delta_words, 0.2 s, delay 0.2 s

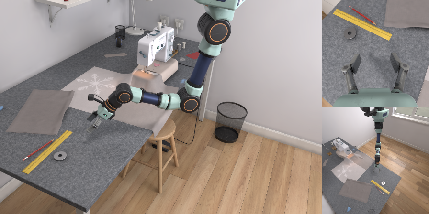R -264 882 1159, -67 73 -10, -16 -1 99, 78. Base. Camera 969, 4 55 84, 100 -8 0

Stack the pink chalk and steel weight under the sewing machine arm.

R left 53 down 19 near 87 ccw 5 tipright 1
